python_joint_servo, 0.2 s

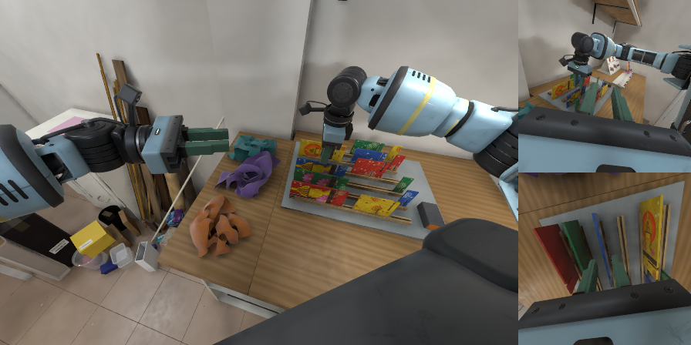R joints 108 58 -79 95 85 -94 -18, 530 -361 113, 0 0 -100, 81 -58 0, 26. L joints 119 31 -99 94 7 39 -100, 486 -63 284, -21 -98 -4, -98 21 0, 26. Torso joints 401. Base. Camera 191 -27 506, 64 -23 -73, -34 -94 0
right.servo_j([1.878, 1.010, -1.374, 1.655, 1.483, -1.635, -0.319])
right.gripper.move(0.026)
left.servo_j([2.074, 0.541, -1.729, 1.645, 0.124, 0.685, -1.743])
left.gripper.move(0.026)
torso.move(0.401)
base.move(0.000, 0.000, 0.000)

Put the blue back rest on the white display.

right.servo_j([1.868, 1.006, -1.406, 1.646, 1.476, -1.596, -0.320])
left.servo_j([2.068, 0.540, -1.729, 1.643, 0.123, 0.686, -1.746])
torso.move(0.403)
